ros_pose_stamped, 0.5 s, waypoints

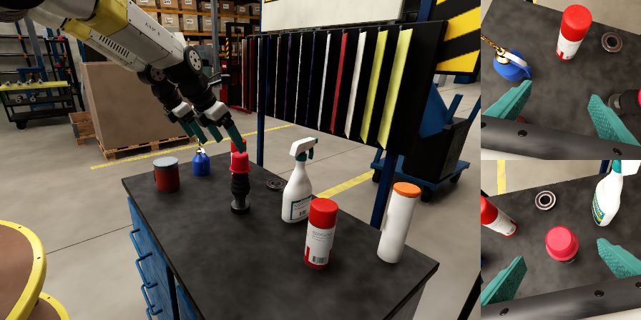R 780 89 257, 50 3 -86, 6 -100 0, 107. L 767 289 226, 50 2 -87, 4 -100 1, 86. Camera 389 -540 514, 52 76 -39, 82 -57 -1
right_pose: {position: {x: 0.7804, y: 0.0885, z: 0.2567}, orientation: {x: -0.965, y: -0.027, z: -0.261, w: 0.008}}
right_gripper: {position: 0.1074}
left_pose: {position: {x: 0.7669, y: 0.2893, z: 0.2261}, orientation: {x: -0.966, y: -0.021, z: -0.258, w: 0.002}}
left_gripper: {position: 0.0857}

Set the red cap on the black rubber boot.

right_pose: {position: {x: 0.7540, y: 0.0877, z: 0.3015}, orientation: {x: -0.965, y: -0.027, z: -0.261, w: 0.008}}
right_gripper: {position: 0.1100}
left_pose: {position: {x: 0.7671, y: 0.2891, z: 0.2260}, orientation: {x: -0.966, y: -0.021, z: -0.258, w: 0.002}}
